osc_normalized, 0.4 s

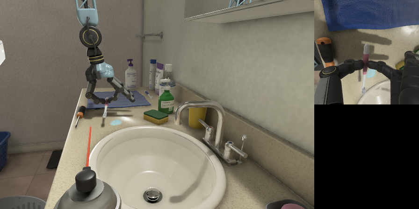R 525 -68 61, 20 -2 -98, 91 -38 19, 7, tips 0 -18 157, 30 110 169, 0 11 160, -30 110 169. Camera 250 -875 323, 53 79 -30, 84 -55 4

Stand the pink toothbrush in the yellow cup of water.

[0.168, -0.169, 0.348, 0.098, -0.286, -0.337, 1.00, 0.000, 0.000, 0.000, 0.000, -0.054, 0.031, 0.000, 0.000, 0.000, 0.000, -0.054, 0.031]
